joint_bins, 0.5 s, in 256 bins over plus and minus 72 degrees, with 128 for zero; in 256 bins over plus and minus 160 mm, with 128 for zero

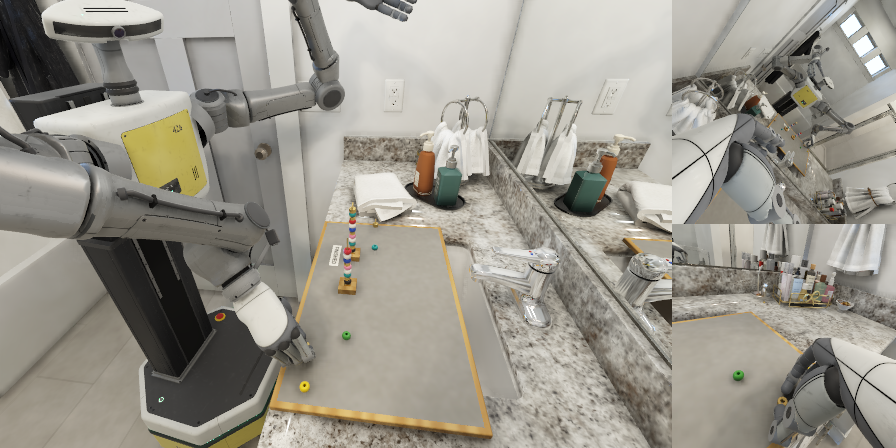R joints 107 70 -122 128 -138 65 -25, 563 -285 20, 33 26 -91, 66 -75 2, 6, tips 17 34 122, 18 67 124, 7 47 80, -10 43 71. L joints 74 57 -2 119 68 -99 136, 609 228 552, 50 -85 -19, -77 -53 35, 104, tips 9 10 133, 25 -112 135, 7 -113 135, -11 -113 131. Torso joints 677. Base. Camera 717 -609 512, -23 80 -55, 97 26 -2

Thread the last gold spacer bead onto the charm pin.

128 128 128 128 128 128 128 0 129 131 128 129 125 127 128 128 127 128 128 127 128 128 128 128 128 128 128 255 128 128 128 128 128 128 128 128 128 128 128 128 128 128 128 128
